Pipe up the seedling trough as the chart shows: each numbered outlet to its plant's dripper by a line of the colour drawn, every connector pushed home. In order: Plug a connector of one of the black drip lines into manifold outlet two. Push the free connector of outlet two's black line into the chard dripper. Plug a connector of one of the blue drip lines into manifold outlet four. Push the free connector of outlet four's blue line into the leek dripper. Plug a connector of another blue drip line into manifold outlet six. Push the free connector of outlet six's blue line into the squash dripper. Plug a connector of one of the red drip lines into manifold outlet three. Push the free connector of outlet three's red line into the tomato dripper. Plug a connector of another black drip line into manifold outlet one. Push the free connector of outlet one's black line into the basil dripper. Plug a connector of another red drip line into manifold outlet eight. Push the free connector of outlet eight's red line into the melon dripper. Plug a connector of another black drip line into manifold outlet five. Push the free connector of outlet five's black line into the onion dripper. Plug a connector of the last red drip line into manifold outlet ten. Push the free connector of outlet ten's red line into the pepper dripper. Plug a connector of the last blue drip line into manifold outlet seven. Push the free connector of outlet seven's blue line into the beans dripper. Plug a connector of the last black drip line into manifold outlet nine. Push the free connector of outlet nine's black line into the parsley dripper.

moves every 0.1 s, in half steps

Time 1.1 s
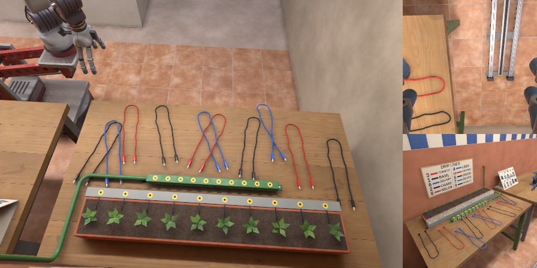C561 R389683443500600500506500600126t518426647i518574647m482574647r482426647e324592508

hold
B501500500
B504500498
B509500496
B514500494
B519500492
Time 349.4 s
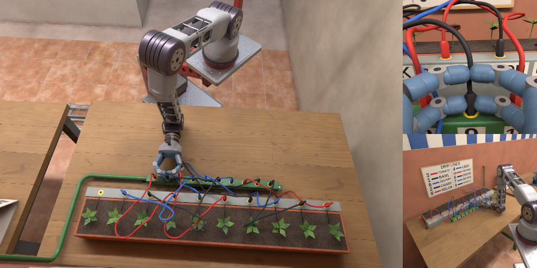C561 R469719325494500400400501506000t518493629i518507631m482511630r482489629e473624387

R501500502t500510493i500481486m500481488r500519489
R502500508t500498499i500499496m500495497r500504498
R501500517t500496501i500504499m500499500r500500501
R502500528t500492501i500508499m500503500r500496501
R503498540t500495502i500505500m500501500r500499501
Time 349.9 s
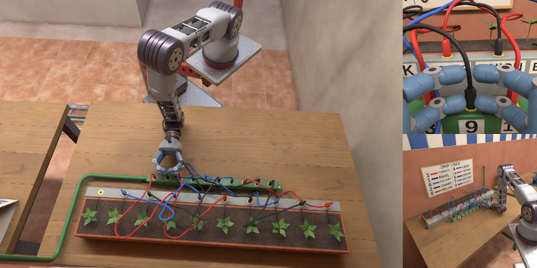C561 R470719329494500400400501506009t518487630i518512630m482513630r482487631e472624388

R504492551t500495501i500506500m500504500r500496500
R502486558503500501500t500494500i500506500m500506500r500494500
R504476566517502508500t500492500i500508500m500509500r500491499
R506468570531502514500t500490500i500510500m500511500r500489500
R507464558548502524500t500491501i500510500m500510500r500490500
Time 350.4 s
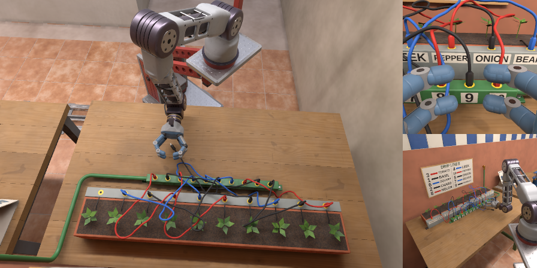C561 R471714345492514401400493507031t518476631i518523630m482523631r482477631e468614395

R506468541562500533500
R506472532568496537500t500497500
R506478532569494536500t500499499
R506484532572492533500
R504488533574492528500
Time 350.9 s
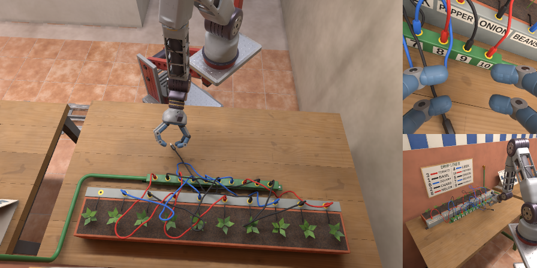C561 R472710354484563424408464489041t518472631i518528630m482528631r482472631e488578413

R502494532575492519500
R501500530576492512500
R500508529576494498500
R501516526576496487500
R498526521568496480500
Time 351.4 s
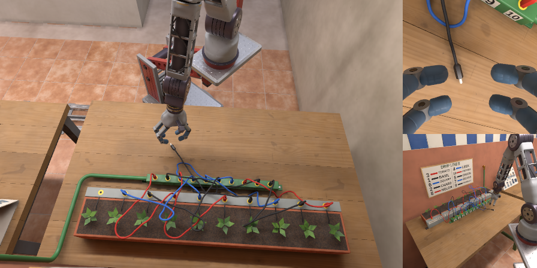C561 R472712363487596476410479462041t518472630i518528630m482528631r482472631e500568422

R500534513557498476500
R501538506539500480500
R501532502521500488500
R503520501508500494500
hold
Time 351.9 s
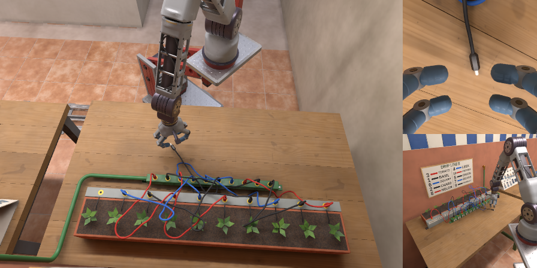C561 R473720366500600500409500459041t518472630i518528630m482528631r482472631e495576412

hold
hold
R500510491497494499500t500504500i500497500m500497500r500503500
R502522481494486496500t500506500i500494500m500493500r500507500
R505540473490478493500i500490500m500490500r500510500
R505550473488476492500i500495500m500495500r500505500
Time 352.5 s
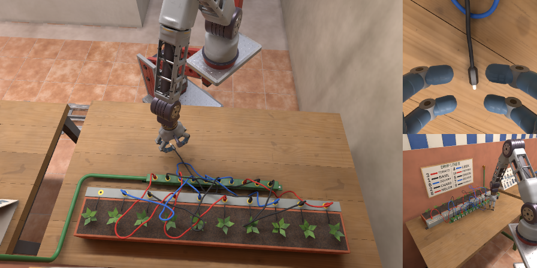C561 R474725362503600495414500449028t518477630i518521631m482521631r482479631e493579409

R503554479491482495500t500501500i500495500m500495500r500505500
R501548488t500501500i500497500
R502536495t500503500
R503524497t500504500
R502516499t500502499i500496498m500496498r500504498
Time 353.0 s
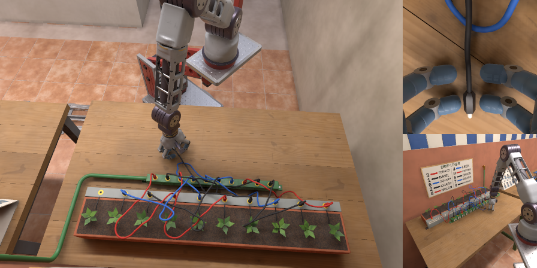C561 R474735359505600493417500444021t518481631i518518630m482518631r482483631e490587402

R500512500t500505497i500490495m500490495r500510495
R500506500t500499500i500500501m500499500r500501500
Rt500500501i500503502m500503502r500497502
Rt500499502m500506503r500494503
Rt500501501i500499501m500500501r500500501
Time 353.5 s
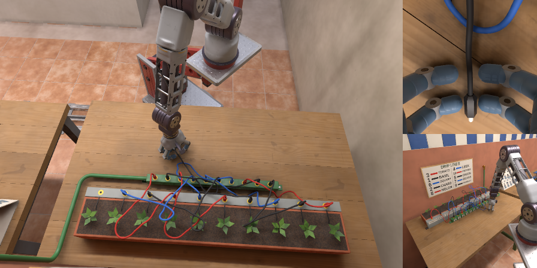C561 R474736359505600493417500444019t518482631i518517630m482517631r482483631e490588401

Rt500505500i500495500m500495500r500505500
Rt500507500i500495500m500495500
Ri500495500m500495500r500505500
Rt500504500i500495500m500500499r500500499
Rt500503500i500495500m500500499r500500499
